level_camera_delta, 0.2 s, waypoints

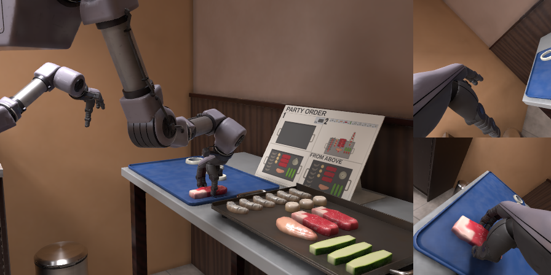R 6 390 1249, 0 100 0, -52 0 85, 42, tips 15 19 124, 23 76 125, 5 76 125, -11 40 64, -27 38 57. L -407 173 1455, -7 88 47, -18 45 -87, 96, tips 15 12 123, 26 -105 124, 5 -106 125, -16 -106 122, -40 -102 103. Base. Camera 1261, 0 17 98, 100 0 0

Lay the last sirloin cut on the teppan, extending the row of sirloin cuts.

R500498500500500500484t501513498i499493499m500494499r500500497l500500499 L500500500 B500500500
